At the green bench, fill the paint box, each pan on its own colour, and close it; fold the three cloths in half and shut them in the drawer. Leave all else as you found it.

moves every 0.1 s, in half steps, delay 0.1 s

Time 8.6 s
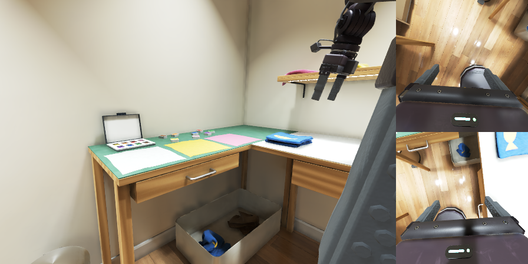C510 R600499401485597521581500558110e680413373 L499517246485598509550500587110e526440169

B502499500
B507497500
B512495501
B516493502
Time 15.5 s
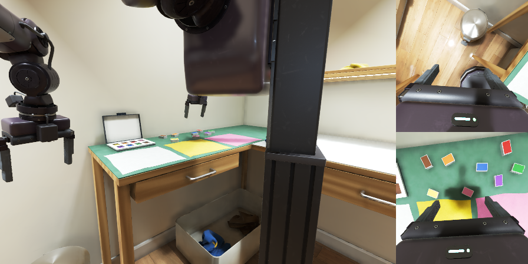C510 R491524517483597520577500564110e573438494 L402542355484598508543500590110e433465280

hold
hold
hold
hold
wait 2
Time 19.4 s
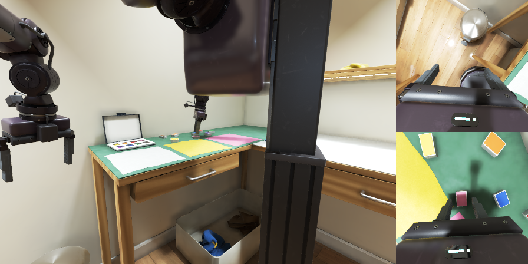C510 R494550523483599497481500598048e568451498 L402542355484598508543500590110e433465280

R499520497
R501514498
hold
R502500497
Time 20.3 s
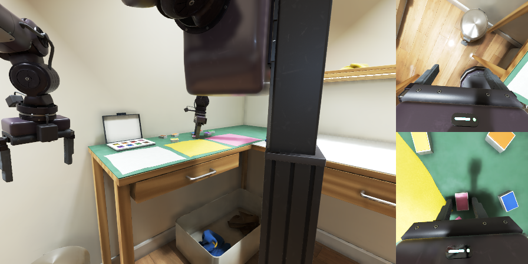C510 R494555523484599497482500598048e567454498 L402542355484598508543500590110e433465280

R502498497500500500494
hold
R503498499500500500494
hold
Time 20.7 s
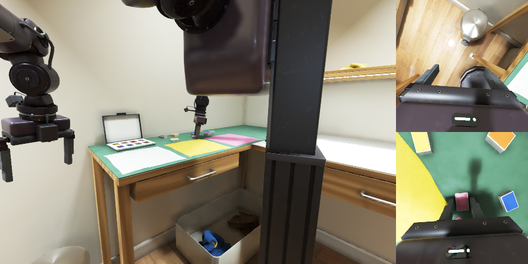C510 R494555523484599497482500598038e567454498 L402542355484598508543500590110e433465280

R501498498502500501494
hold
R502498497500500500500
hold
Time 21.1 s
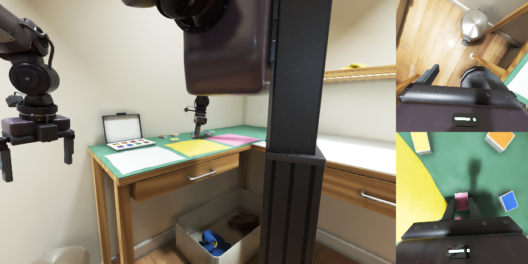C510 R494555523483599498482499598029e567454498 L402542355484598507543500590110e433465280

R501498498499500502494
hold
hold
hold
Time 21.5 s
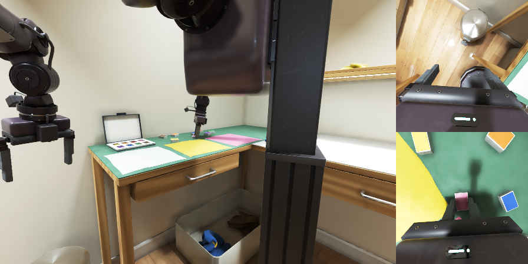C510 R494555523483598497482500598029e567453498 L402542355484598507543500590110e433465280

R501486498
R501470498
R499454497
R496446495500502500500
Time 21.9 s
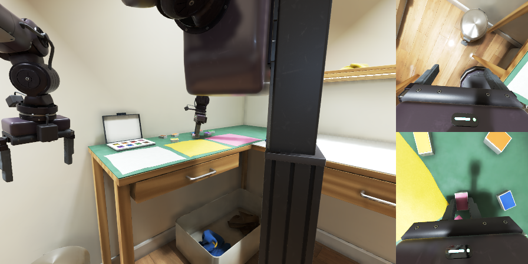C510 R494552523483598497482500598029e568452498 L402542355484598507543500590110e433465280

R480450490500508500500
R461458483500518500500
R441476474500526500500
R427490470500532500500
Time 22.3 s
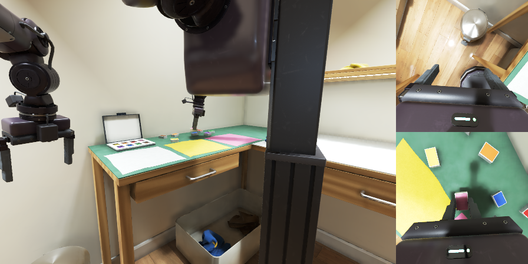C510 R489542521482598498489500599029e567451498 L402542355484598508543500590110e433465280

R422498470500534500500
R421498468501534498500e426570508
R420496466501534498500e419542508
R421492468500534500500e417524507
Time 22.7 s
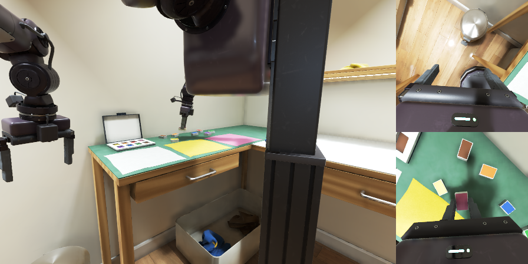C510 R472541515483599502515500599029e556468500 L402542355484598507543500590110e433465280

R421496468500536500500e417514504
R421496468502536501500e415502503
R421496468502534501500e413494499
R422494470500534500500e409488494
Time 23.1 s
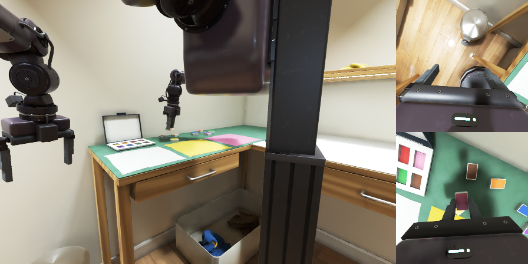C510 R454540508485599507541500591029e537471501 L402542355484598507543500590110e434465280

R423494468500534500500e406486488
R423496468500534500500e412486482
R426502467499530502500e411482476
R430508468501524503500e420484473
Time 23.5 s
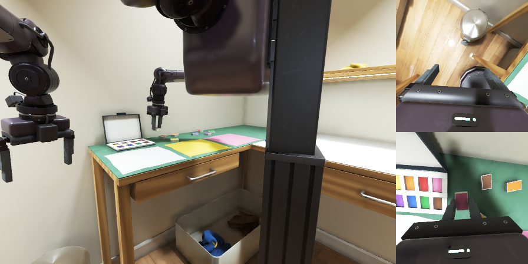C510 R436540502487599511563500577029e517468499 L402542355484598508543500590110e434465280

R442516472502514501500e430482472
R453522477500506500500e443484473
R464518482e454494475
R477514488e470502481
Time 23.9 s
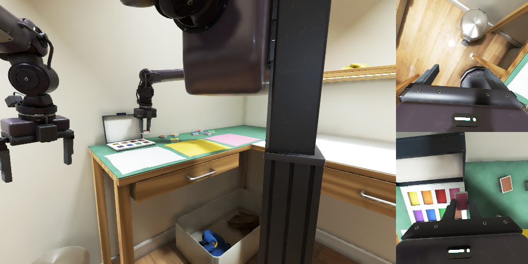C510 R422544496489599513572499569029e502464493 L402542355484598508543500590110e434465280

R492508495
R499502497
hold
hold
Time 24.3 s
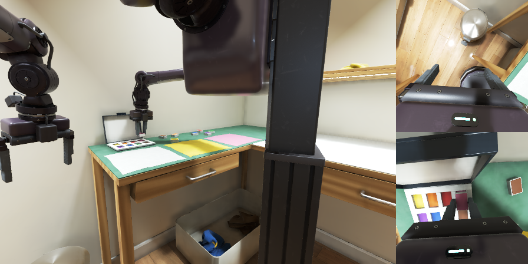C510 R419546494488599513572500569029e499464491 L402542355484598508543500590110e434465280

hold
hold
R503498502
hold
R504498500
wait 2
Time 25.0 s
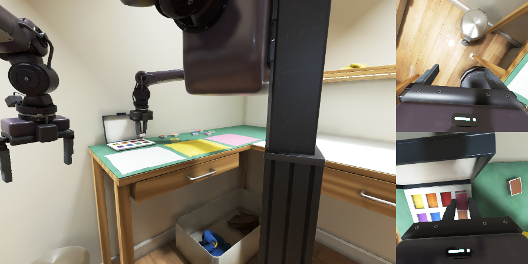C510 R419546494488599512572500569029e499464491 L402542355484598508543500590110e434465280

R503504499
R501512498
R502518497
R502520497
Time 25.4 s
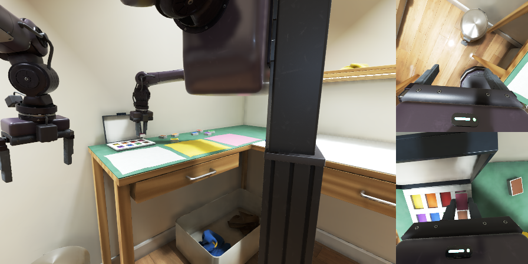C510 R419547494488599512572500569029e499465491 L402542355484598508543500590110e434465280

R500518496
R500512496
hold
R503500499
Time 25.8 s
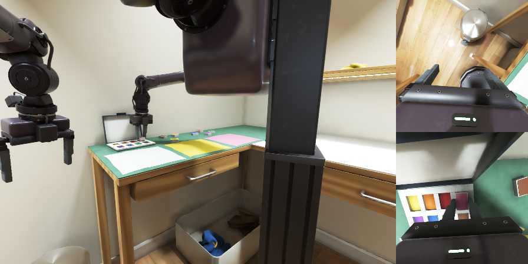C510 R419551494488599513572500569029e498467490 L402542355484598508543500590110e434465280

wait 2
R503502499
R503504499
R503504499
R503504499
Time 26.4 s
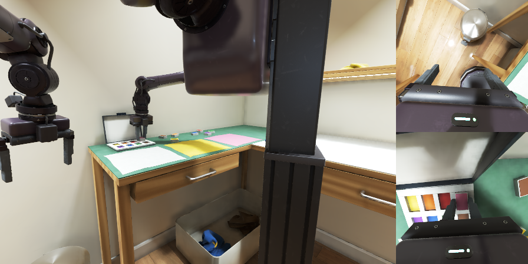C510 R419552494488599512572500569029e498467490 L402542355484598508543500590110e434465280

R503506499
R503504499
hold
hold
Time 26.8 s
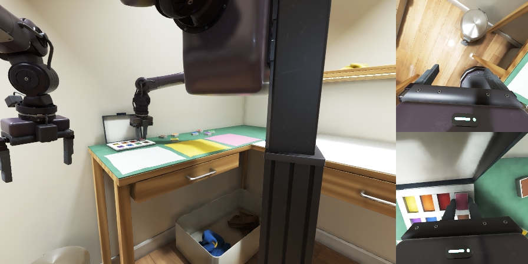C510 R419554494488599512572500569029e498468490 L402542355484598508543500590110e434465280

R503500499500500500510
R503500499500500500506
hold
hold
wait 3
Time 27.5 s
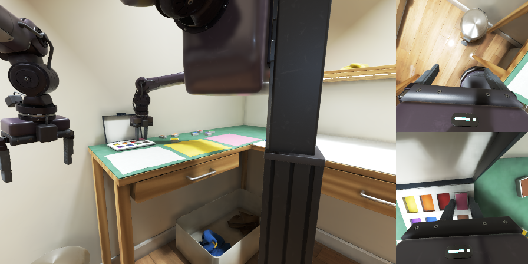C510 R419554494488599512572500569035e498468490 L402542355484598508543500590110e434465280

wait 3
R502484501
R502468501
R507454504
R520454513
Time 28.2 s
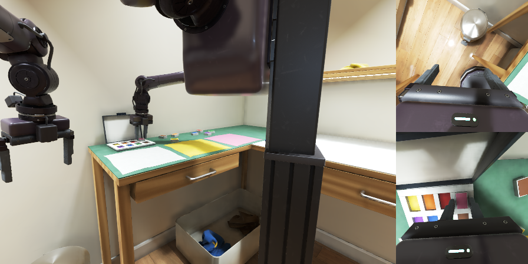C510 R418550494488599512572500569035e499466490 L402542355484598508543500590110e434465280

R541466536502498501500e538474526
R562482556501496503500e556470535
R575492569501496503500
R578498571502496501500
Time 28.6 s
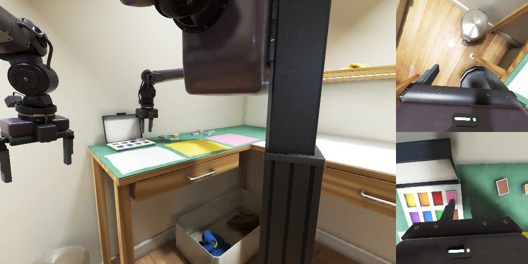C510 R427543501487598513571500570035e508461497 L402542355484598508543500590110e434465280

R579500569502496501500
R579498569502496501500
R579498569502496501500
R578498571502496501500
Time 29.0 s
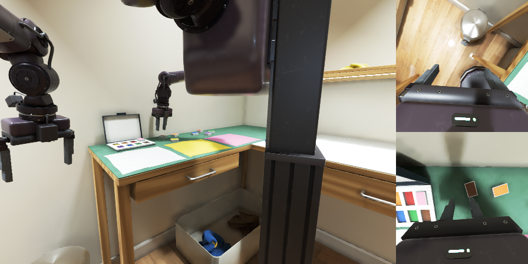C510 R444543517486598514569500572035e526459502 L402542355484598508543500590110e434465280

R576498570502496504500
R578498568502496504500
R578498568502496501500
R578496568502496501500
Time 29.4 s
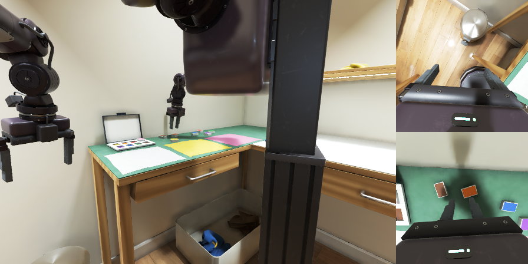C510 R461543533483598515567500574035e542458504 L402542355484598508543500590110e434465280

R578498568502496501500
R578498568502496501500
R578496568503496502500
R576496570
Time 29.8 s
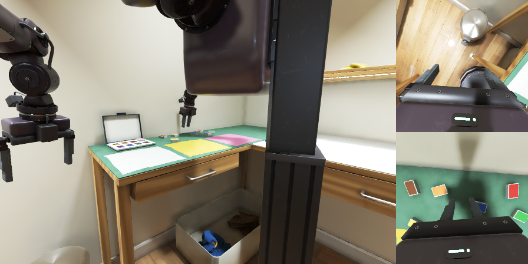C510 R478543549482597515564500577035e553456502 L402542355484598508543500590110e434465280

R576498570502498501500
R570500568502496501500
R556506561
R539512554502498501500
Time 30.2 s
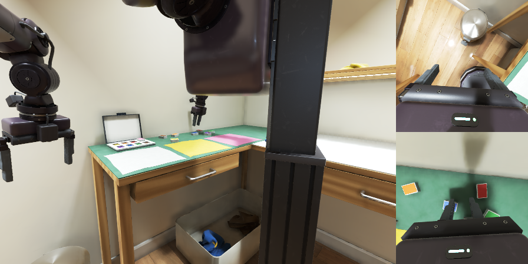C510 R495543565480597516562500578035e557455501 L402542355484598508543500590110e434465280

R525512542
R514508530
R508504514
hold
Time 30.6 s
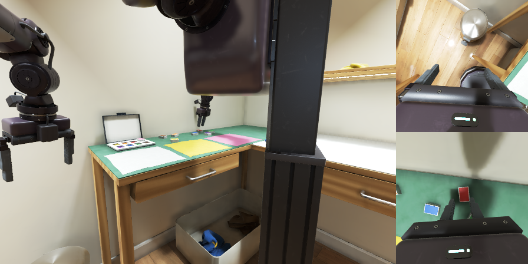C510 R501546575480597516561500579035e552457502 L402542355484598507543500590110e434465280

hold
hold
hold
hold
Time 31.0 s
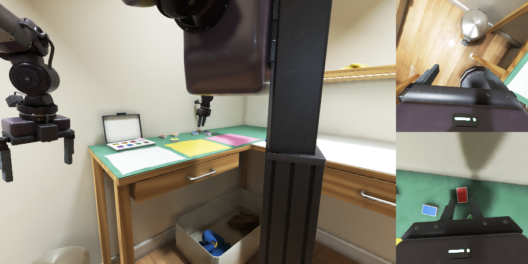C510 R501546575480597516561500579035e552458503 L402542355484598507543500590110e434465280

R498498496
hold
R499496494
R500496496
hold
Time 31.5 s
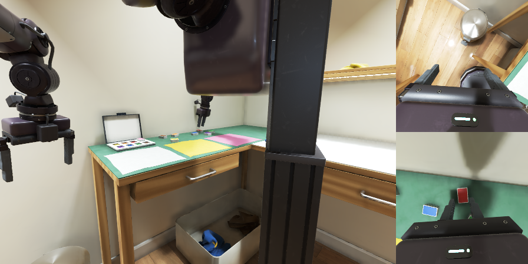C510 R501546575480597516561500579035e552458503 L402542355484598507543500590110e434465280

hold
R500502500500500500511
R498510503
R494516506500502500500e472504503
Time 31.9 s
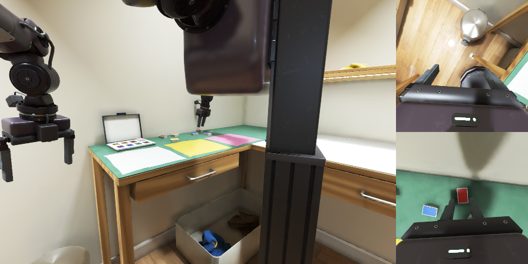C510 R501547576480597516561500579035e551458503 L402542355484598507543500590110e434465280

R495520508
R494522506
R500526500
R501520498
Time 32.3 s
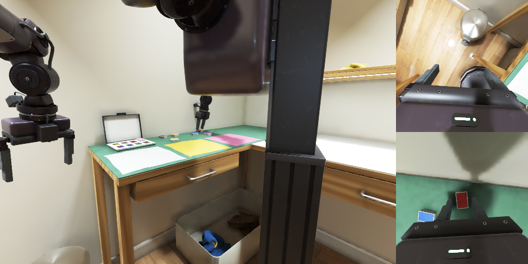C510 R499552577480597516562500578046e546459503 L402542355484598507543500590110e434465280

R502514497
hold
hold
hold
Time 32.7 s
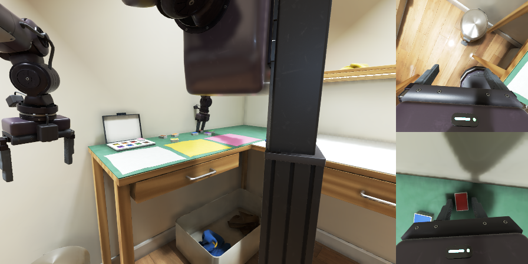C510 R499555578480597516562500578046e544461503 L402542355484598507543500590110e434465280

hold
hold
R502496497
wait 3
R502498497499500502494
hold
hold
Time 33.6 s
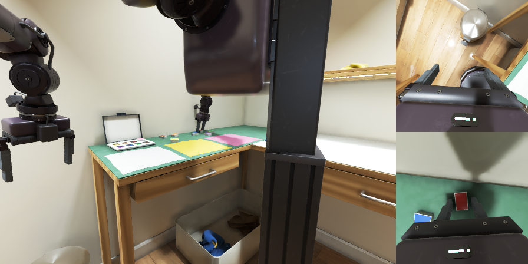C510 R500555577479597516562501578046e545461503 L402542355484598507543500590110e434465280

R499496497
hold
hold
hold
R502498497502500501494
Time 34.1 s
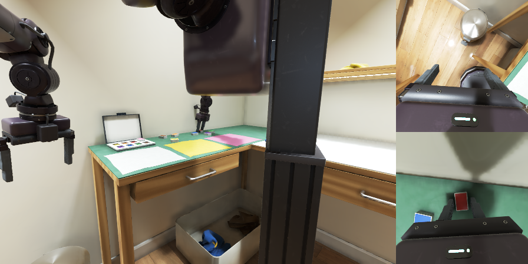C510 R499555578479597515562501578040e545461503 L402542355484598507543500590110e434465280

hold
R502498497501500498494
hold
R499498497500500500494
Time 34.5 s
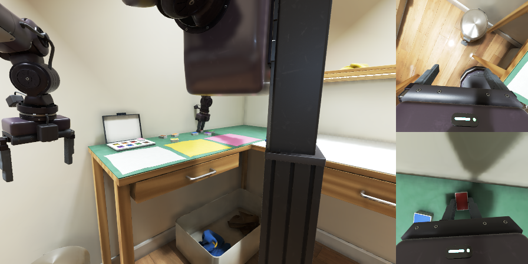C510 R500555578480597516562500578030e545461503 L402542355484598507543500590110e434465280

hold
hold
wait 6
R502484494
R503466492
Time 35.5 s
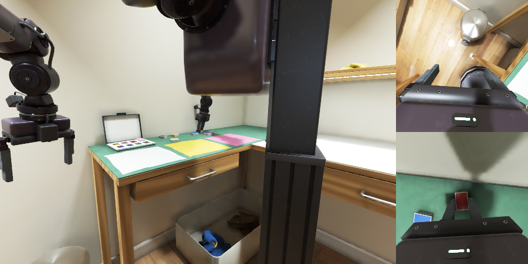C510 R500555577480597516562500578029e545461503 L402542355484598507543500590110e434465280

R500450488
R496444481
R472458458500502500500
R448476436
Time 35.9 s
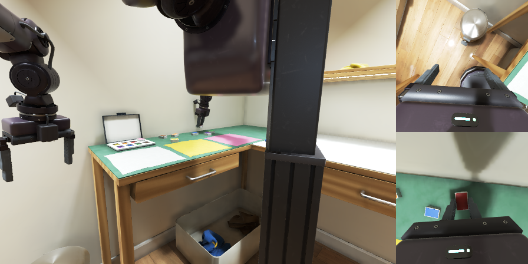C510 R498545574480596517562500578029e551457503 L402542355484598507543500590110e434465280

R433488427500502500500
R429496422500504500500
R428498419500504500500
R430498420500504500500
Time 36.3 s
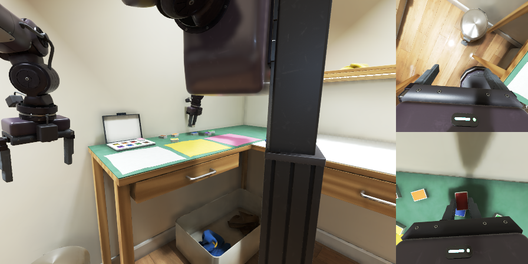C510 R483543558480597517564499576029e554456502 L402542355484598507543500590110e434465280

R427496421e468502506
R428496419499502502500e460500508
R428496419499504502500
R429498422500504500500
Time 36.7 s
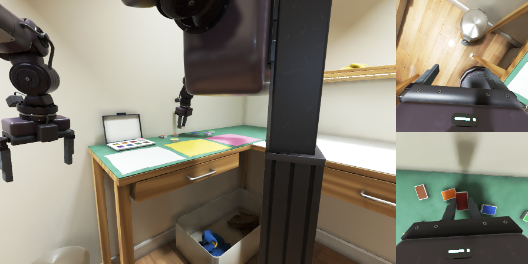C510 R467543541480596518566500575029e549456503 L402542355484598507543500590110e434465280

R429498422
R429496422500504500500
R428496419
R430498420500504500500
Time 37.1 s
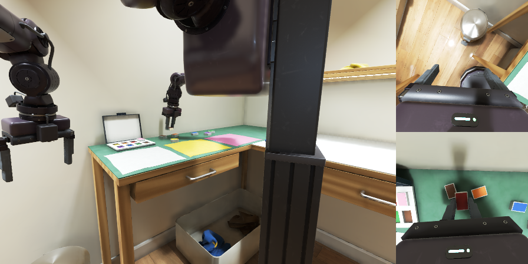C510 R451542524481597518569500573029e538459504 L402542355484598507543500590110e433466280

R430498420
R429498422500504500500
R429498422e417506478
R430498420500504500500e416502472
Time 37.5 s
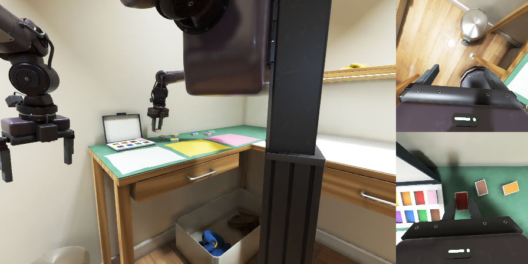C510 R435542506482597519571500571029e522462501 L402542355484598508543500590110e434466280

R431498423
R432502428500502500500
R437512446
R449524465499502502500
